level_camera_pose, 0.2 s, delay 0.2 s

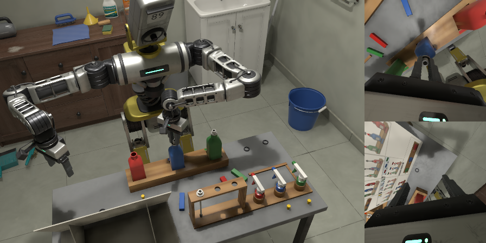R -469 822 709, 1 100 0, -84 1 54, 84. L -88 911 902, 0 100 1, -84 0 54, 16. Base. Camera 1101, -4 67 74, 100 6 0
R383705427501600500416501554084 L478728475500600501416500554016 B500500500

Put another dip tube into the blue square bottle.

R383705427500600500416501554084 L478728475500600501416500554042
